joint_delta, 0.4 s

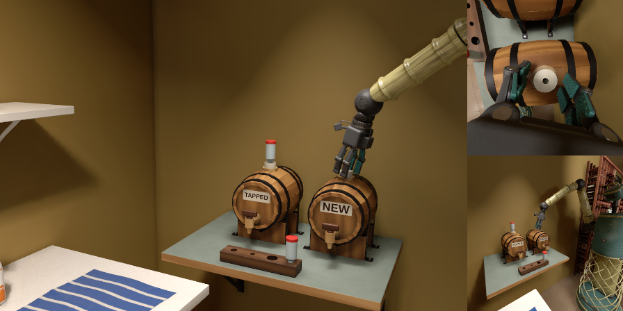R joints 160 8 -19 104 -2 -39 2, 720 -472 278, 25 -10 -96, -36 -93 0, 62. Torso joints 653. Camera 406 1015 613, 43 -88 -20, -90 -44 1

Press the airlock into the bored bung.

R520486513496505471503496
